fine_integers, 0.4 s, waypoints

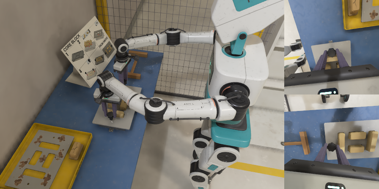R 606 -87 930, 0 0 -100, 19 98 0, 37. L 606 172 929, 0 0 -100, 100 2 0, 37. Base. Camera 267 928 1942, 15 -67 -73, -98 -22 0
60648,-8661,92966,2970,31268,2,3740,60644,17229,92879,21951,22433,-6,3739,0,0,0

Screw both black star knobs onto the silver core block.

60655,-8664,92137,2969,31271,-2,2740,60470,17288,92150,21951,22437,-7,0,14,0,-1
